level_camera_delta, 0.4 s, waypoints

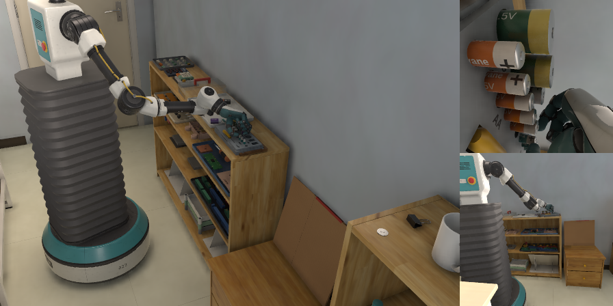R 70 809 1533, 26 63 -73, 96 -8 27, 8, tips 18 30 107, 18 63 108, 6 43 73, -10 40 63, -22 39 56. Base. Camera 1723, 1 50 86, 100 -3 0

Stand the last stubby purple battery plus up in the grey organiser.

R480466532t500500500i500501500m500500501r500500502l500500502 B500500500
